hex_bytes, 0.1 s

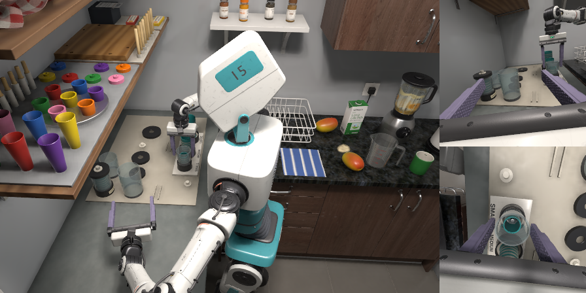R -162 992 1145, -1 100 0, -100 -1 9, 79. L -314 918 770, -19 0 98, 98 0 19, 128. Base. Camera 1105, 1 64 77, 100 -1 0

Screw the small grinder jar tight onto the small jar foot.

7F68007F57FB80957E620800800800800800800000800800800
